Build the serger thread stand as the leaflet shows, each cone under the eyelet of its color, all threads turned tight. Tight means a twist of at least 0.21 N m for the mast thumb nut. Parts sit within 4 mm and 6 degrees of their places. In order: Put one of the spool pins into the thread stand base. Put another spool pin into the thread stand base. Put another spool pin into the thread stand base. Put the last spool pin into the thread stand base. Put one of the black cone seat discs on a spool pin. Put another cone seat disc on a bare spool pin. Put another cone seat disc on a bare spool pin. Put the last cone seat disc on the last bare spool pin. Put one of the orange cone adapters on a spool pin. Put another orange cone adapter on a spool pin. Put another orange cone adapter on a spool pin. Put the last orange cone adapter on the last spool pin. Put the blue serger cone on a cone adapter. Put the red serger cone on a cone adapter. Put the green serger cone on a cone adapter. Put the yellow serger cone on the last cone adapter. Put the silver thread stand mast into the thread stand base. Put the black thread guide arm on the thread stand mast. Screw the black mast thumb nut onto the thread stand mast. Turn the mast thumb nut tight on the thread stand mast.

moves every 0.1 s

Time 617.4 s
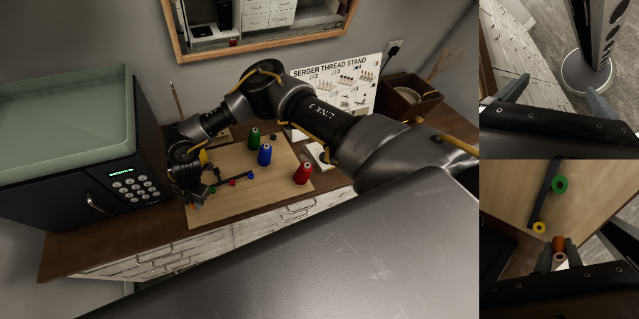C557 R465668313493599485591501459025e519573344 L452680232565574517461551423110e400617162 E478557

R543470520500498500500
R550474523499497500500
R551479524499497499500e549477520
R551482524e550479516
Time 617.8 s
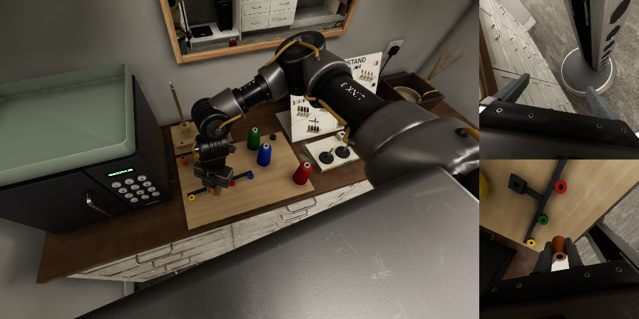C557 R484658322493599484593501462025e537564353 L451680232565575517461551423110e399617162 E478557

R551484525500498499500e553479513
R552485525500497500500
R552486525500497500500
R553487526500497500500
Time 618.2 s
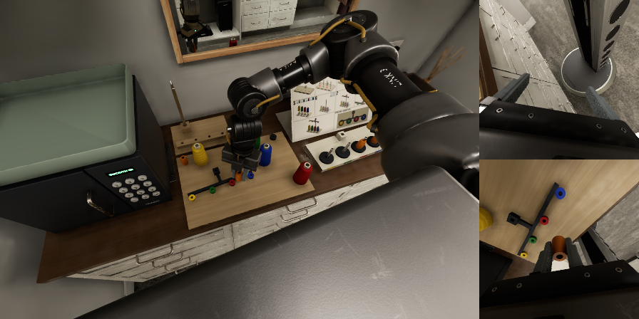C557 R503652331494599484594501465025e560556357 L452680232565574517461551423110e400617162 E478557

R553488526
R552488526499498499500
R552488526500497499500e551484493
R552489526500497499500e549484490
